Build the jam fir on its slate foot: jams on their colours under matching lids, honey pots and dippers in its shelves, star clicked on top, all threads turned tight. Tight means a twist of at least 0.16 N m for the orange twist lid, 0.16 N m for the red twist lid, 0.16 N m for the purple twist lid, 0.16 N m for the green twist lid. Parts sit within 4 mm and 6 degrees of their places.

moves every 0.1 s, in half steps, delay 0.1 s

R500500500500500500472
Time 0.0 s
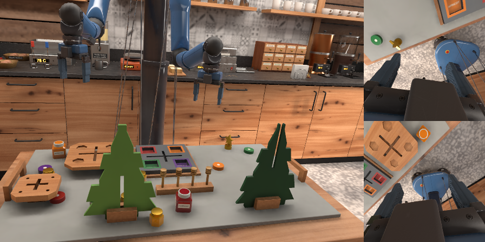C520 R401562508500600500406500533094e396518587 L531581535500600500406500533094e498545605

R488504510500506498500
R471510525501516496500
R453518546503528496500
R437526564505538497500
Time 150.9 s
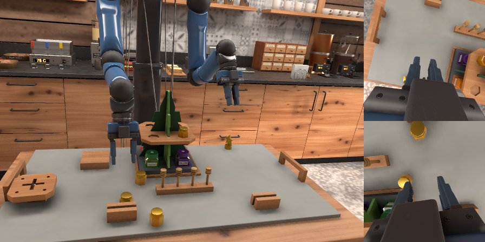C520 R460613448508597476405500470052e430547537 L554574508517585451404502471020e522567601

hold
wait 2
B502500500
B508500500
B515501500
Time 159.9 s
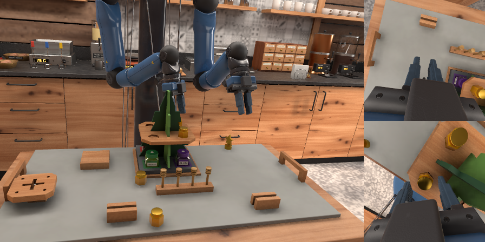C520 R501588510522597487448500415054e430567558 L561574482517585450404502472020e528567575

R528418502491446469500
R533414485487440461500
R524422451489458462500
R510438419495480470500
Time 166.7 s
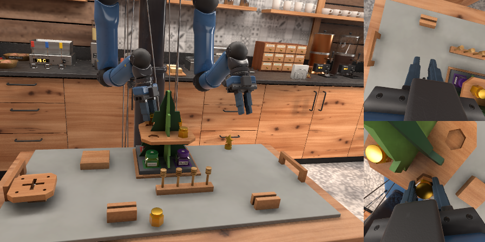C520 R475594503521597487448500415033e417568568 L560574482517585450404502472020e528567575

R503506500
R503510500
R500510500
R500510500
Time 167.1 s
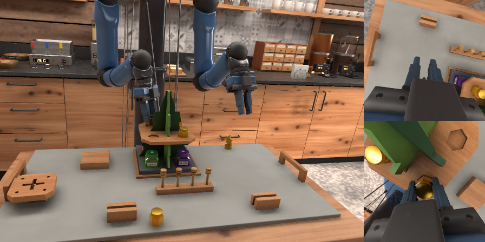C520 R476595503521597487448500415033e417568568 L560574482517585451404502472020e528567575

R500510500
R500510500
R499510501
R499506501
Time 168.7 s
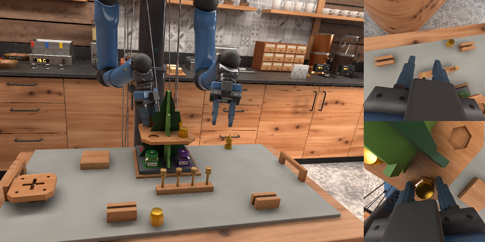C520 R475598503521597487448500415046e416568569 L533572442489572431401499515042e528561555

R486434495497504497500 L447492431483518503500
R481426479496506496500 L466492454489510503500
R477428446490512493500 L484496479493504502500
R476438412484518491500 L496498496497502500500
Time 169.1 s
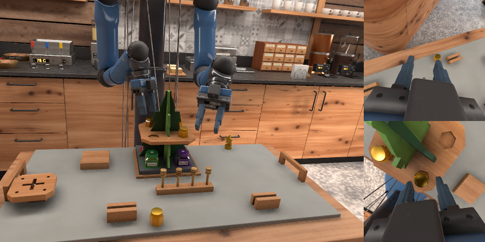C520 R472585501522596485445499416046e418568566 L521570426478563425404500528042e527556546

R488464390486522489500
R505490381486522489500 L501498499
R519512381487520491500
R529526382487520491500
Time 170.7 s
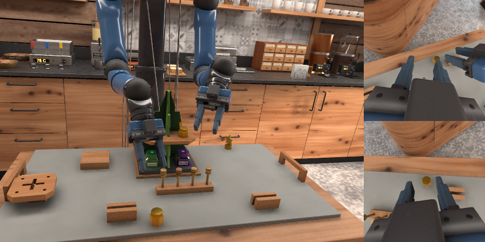C520 R489596410530574439410500456046e439552519 L520570425478562425404500529042e527556546

R503500503
hold
hold
hold
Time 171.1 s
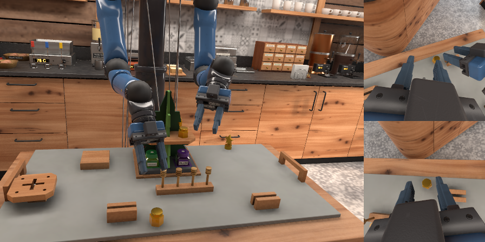C520 R489596410530573439410500456046e439552519 L520570425478562425404500529042e527556546

R500504500 L500504500
R499516501e500516500 L500516500e500516500
R499530501e500534500 L499532501e500534500
R500544500e500544500 L499544501e500544500
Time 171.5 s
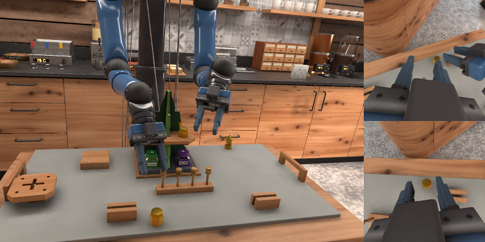C520 R489599410530573439410500456046e439555519 L520573425478562425404500529042e527560546

R501552499e500542500 L500552500e500544503
R500550500e500540500 L500550500e500542503
R500540500e500540500 L500540500e500540500
R500538503e500542500 L500538500e501540499
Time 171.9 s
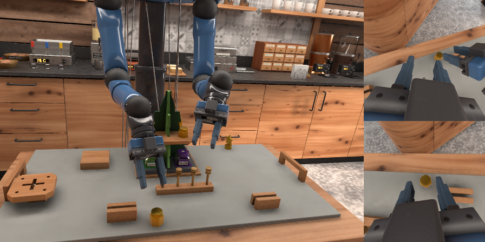C520 R489610410530573439410500456046e439564519 L520584425478562425404500529042e527569546

R500538503e500542500 L501538501e500540500
R500536500e500540500 L501536501e500540500
R500524500e500540500 L500526500e500538497
R500510500
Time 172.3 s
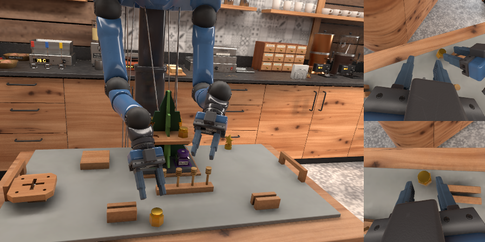C520 R489618410530573439410500456046e439574519 L520592425478562425404500529042e527578546

hold
L499496501
hold
hold
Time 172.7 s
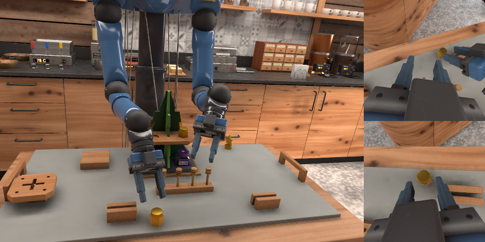C520 R489619410530573439410500456046e439574519 L520592425478562425404500529042e527578546

R505514489
R513528477
R515532473
R515532475
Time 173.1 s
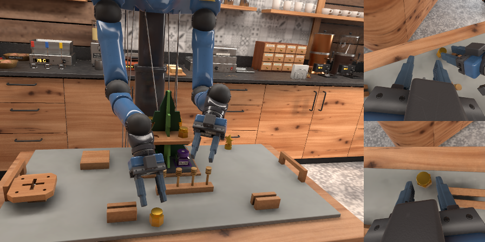C520 R491623407530573439410500456046e441570514 L520592425478562425404500529042e527578546

R511526480
R508518486
hold
R501502499500498500500
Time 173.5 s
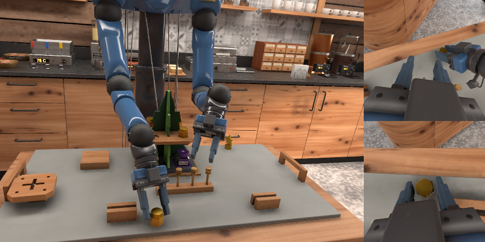C520 R493628402530573439410500456046e444565509 L520592425478562425404500529042e527578546

hold
R499498501
hold
hold
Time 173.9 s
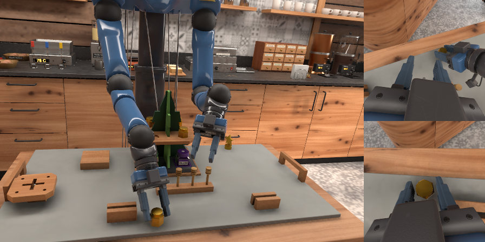C520 R493628403530573439411500455046e443565509 L520592425478562425404500529042e527578546

R500500500
hold
R500500500500500500460
R500500500500500500460
R500498500500500500460
hold
R500500500500500500462
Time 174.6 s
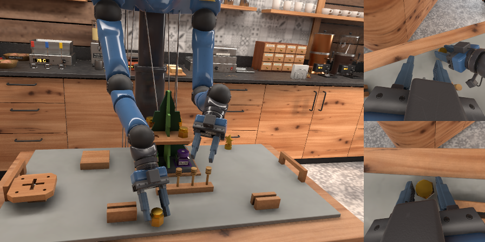C520 R493628402530573439411500455034e444565509 L520592425478562425404500529042e527578546

hold
R499486501
R499462501
R500442506500498500500
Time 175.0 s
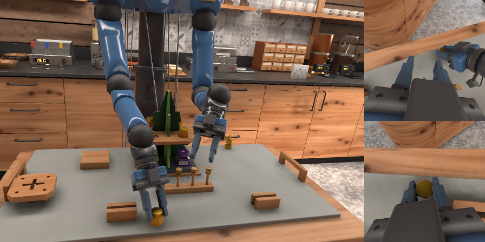C520 R493626403530573439411500455033e443566510 L520592425478562425404500529042e527578546

R501432523503492500500
R499430548504480501500
R494436577506464503500
R490440601506452503500
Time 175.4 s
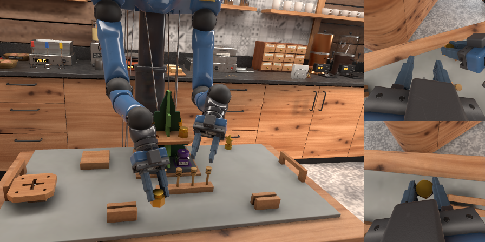C520 R493611410536575444416500446033e439573517 L520592425477562425404500529042e527578546

R487442611503446503500
R487442614500444503500
R487442616497442500500
R484446617496442499500
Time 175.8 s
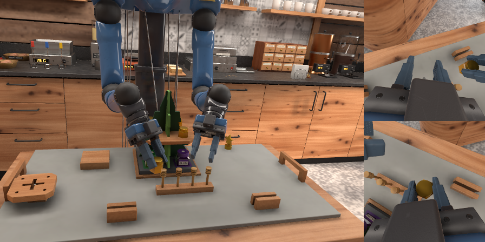C520 R490598434553576463444499417033e432581528 L520592425477562425404500529042e527578546

R484450619496444499500
R483456621497448497500
R481464622501454496500
R481480611504464496500
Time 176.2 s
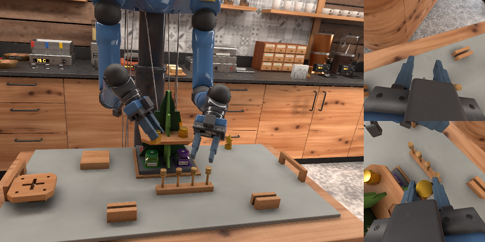C520 R486588460565575484480496402033e427585537 L520592425477562425404500529042e527578546

R483500588505474494500
R489520558506482497500
R497534527
R499532507
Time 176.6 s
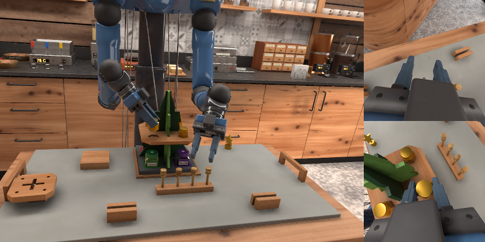C520 R483589477568573498497500400033e424588544 L520592425478562425404500529042e527578546

hold
R500504500
hold
hold
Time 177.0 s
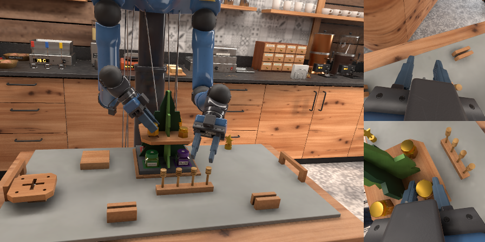C520 R483593477568573498497500400033e424588546 L520592425478562425404500529042e527578546

R500500500
R501504499
R503510500
R504510501
R501510501
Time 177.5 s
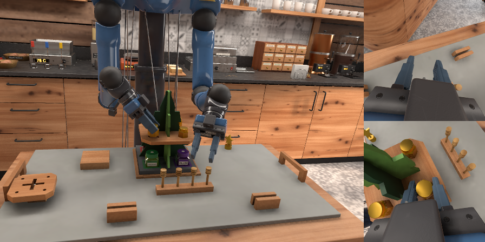C520 R483594477568573498497500400033e424588546 L520592425478562425404500529042e527578546

R500510500
R500510500
R500510500
hold
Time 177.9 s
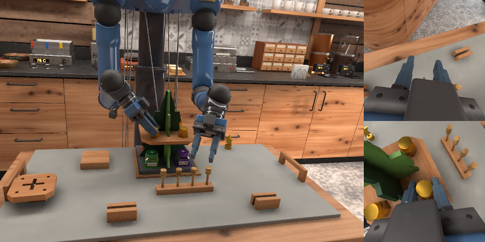C520 R483596477568573498497500400033e423588547 L520592425478562425404500529042e527578546

hold
hold
R500500500500500500500
hold
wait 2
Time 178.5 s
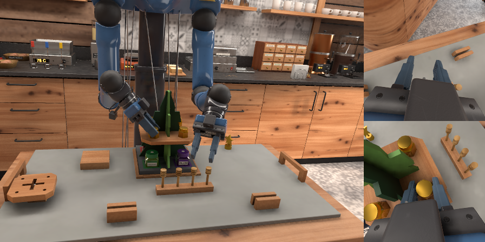C520 R483597477568573498497500400033e423588547 L520592425478562425404500529042e527578546

hold
R500500500500500500519
hold
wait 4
R492492500
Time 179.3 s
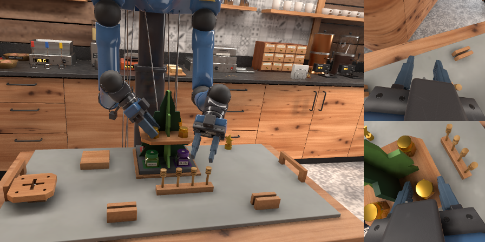C520 R483597477568573498497500400052e423588547 L520592425478562425404500529042e527578546

R476476502
R463464501501502501500
R455460499503504503500
R446468485506520508500
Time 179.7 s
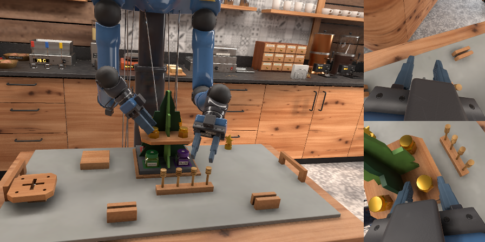C520 R477591477568574497496500400052e422588545 L520592425478562425404500529042e527578546

R435490464510544515500
R425508451513564518500
R416518446513578521500
R409522445511588521500
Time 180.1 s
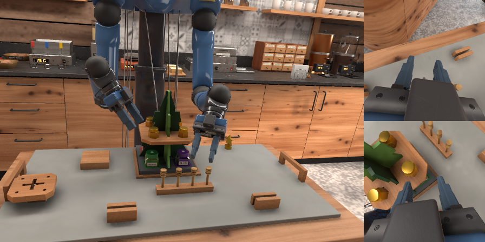C520 R462590469555581481459506409052e421588545 L520592425478562425404500529042e527578546

R406524445506592517500
R409522448500588511500
R416518452495580509500
R429514461492566509500
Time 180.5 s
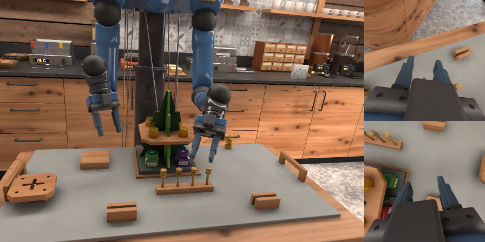C520 R442595457525587457411502454052e420589548 L520592425478562425404500529042e527578546

R448508473492546506500
R470504485494528503500
R487502493
hold
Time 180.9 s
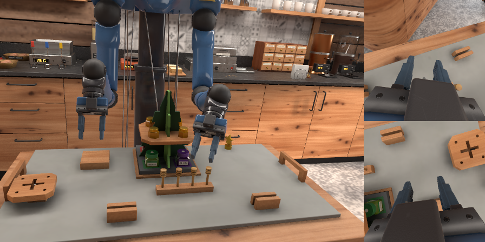C520 R433596452507585448402498483052e420589549 L520592425478562425404500529042e527578546

hold
hold
B497502500
B488508500
B477516500
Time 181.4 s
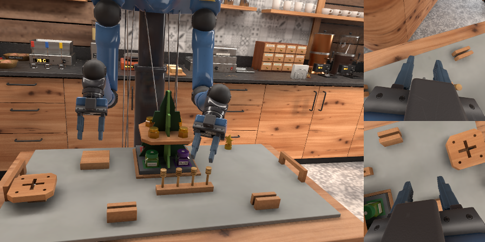C520 R433596452507585448402497482052e420589549 L520593425478562425404500529042e527578546

B467523501
B461526501
B459527501
B463525500
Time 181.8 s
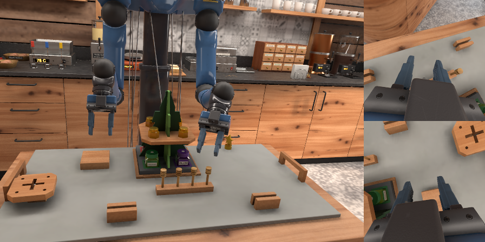C520 R440596469507585448402497482052e428589569 L527592443478562425404500528042e534578566

B472519500
B484511500
hold
hold
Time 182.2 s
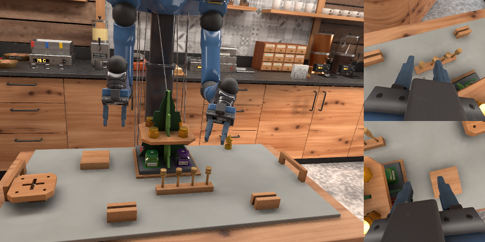C520 R445596483507585448402497482052e432589579 L532592457478562425404500528042e538578576

hold
hold
hold
hold
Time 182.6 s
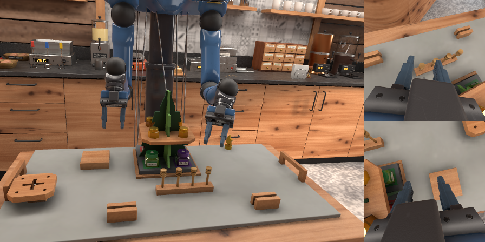C520 R444597480507585449402498482052e431589578 L531593454478562425404500528042e538578575

hold
hold
hold
hold
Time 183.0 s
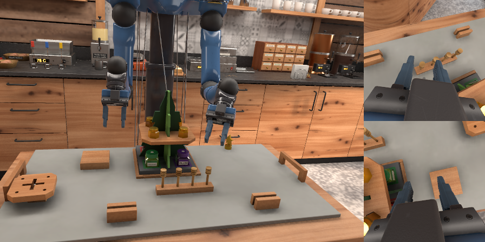C520 R444596481507585448402497482052e431589579 L532592455478562425404500528042e538578576

R480510486494506486500 L499518501
R457522470486512471500 L499540504
R434534454479520453500 L499560504
R419542440474528437500 L499566501
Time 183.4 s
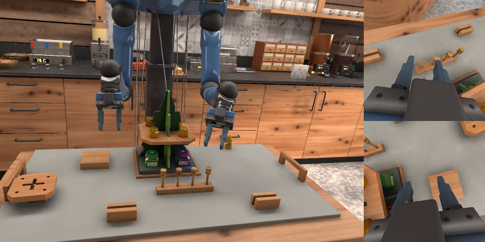C520 R438600476516580442401511488052e428590582 L532598455478562425404500528042e538579577

R410546438475534424500 L499558501
R406542439476538417500 L499538501
R405538443478540413500 L500518503
R404538448482540409500
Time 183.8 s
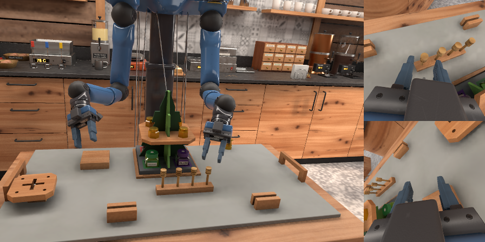C520 R419610463538551423423564505052e423589582 L531609455478562425404500528042e538580579

R408536452485536411500
R419532454489532418500
R439532454492526432500
R462530450494522451500
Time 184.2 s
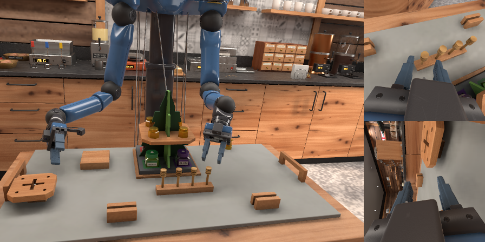C520 R402616454539520410473596510052e417587575 L531609456478562425404500528042e538580579

R487522452498514473500 L501500499
R507510460
R509502476
hold
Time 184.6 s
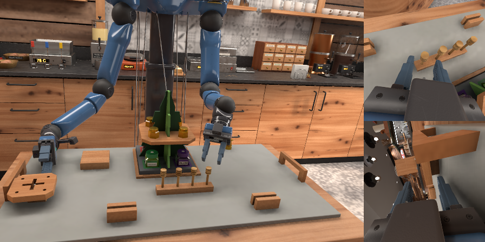C520 R398621443534509406497600509052e412582562 L532610455478562425404500528042e538580579

hold
hold
hold
R510502490500504500500
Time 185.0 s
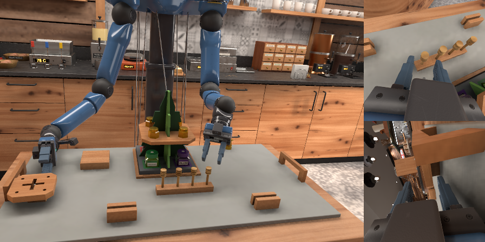C520 R398621443533510406497600509052e412582562 L532609455478562425404500528042e538580579

R519504477500508500500
R519502465500506500500
R514502461
R512504464
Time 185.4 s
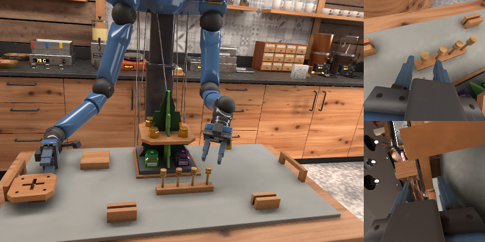C520 R402622437530510405497600509052e412580557 L532609455478562425404500528042e538580579

R508504471
R504500484
hold
hold
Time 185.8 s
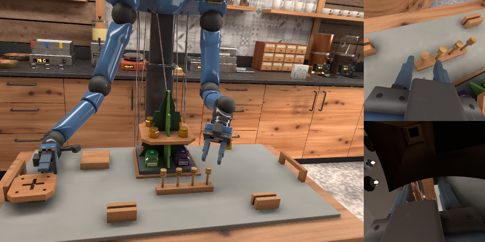C520 R403623432530510405497600509052e411577552 L532610455478562425404500528042e538580579

hold
hold
R500500500500500500460
R500500500500500500460
R500500500500500500460
